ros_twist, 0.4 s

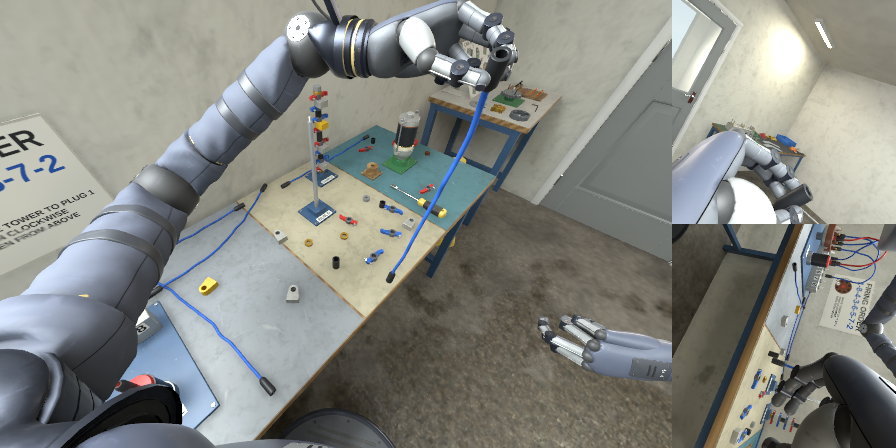R 404 -334 162, 79 35 -51, -43 90 -5, 29, tips 15 25 124, 24 69 125, 6 69 125, -10 40 66, -21 40 59. L 430 -56 556, -70 -69 -21, -60 72 -36, 11, tips 15 -33 124, 24 -58 126, 6 -59 125, -10 -43 56, -22 -42 51. Base. Camera 127 19 638, 65 16 -74, 24 -97 0

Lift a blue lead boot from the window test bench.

right_twist: {linear: {x: 0.006, y: 0.013, z: -0.030}, angular: {x: 0.07, y: 0.04, z: 0.05}}
right_gripper: {position: 0.029}
right_thumb: {thumb_x: 0.000, thumb_y: 0.000, thumb_z: 0.000}
right_index: {index_x: 0.000, index_y: 0.000, index_z: 0.000}
right_middle: {middle_x: 0.000, middle_y: 0.000, middle_z: 0.000}
right_ring: {ring_x: 0.000, ring_y: 0.000, ring_z: 0.000}
right_little: {little_x: 0.000, little_y: 0.000, little_z: 0.000}
left_twist: {linear: {x: -0.007, y: -0.082, z: 0.029}, angular: {x: -0.37, y: 0.08, z: -0.19}}
left_gripper: {position: 0.000}
left_thumb: {thumb_x: 0.000, thumb_y: 0.000, thumb_z: 0.000}
left_index: {index_x: 0.000, index_y: 0.000, index_z: 0.000}
left_middle: {middle_x: 0.000, middle_y: 0.000, middle_z: 0.000}
left_ring: {ring_x: 0.000, ring_y: 0.000, ring_z: 0.000}
left_little: {little_x: 0.000, little_y: 0.000, little_z: 0.000}
cmd_vel: {linear: {x: 0.000, y: 0.000}, angular: {z: 0.000}}
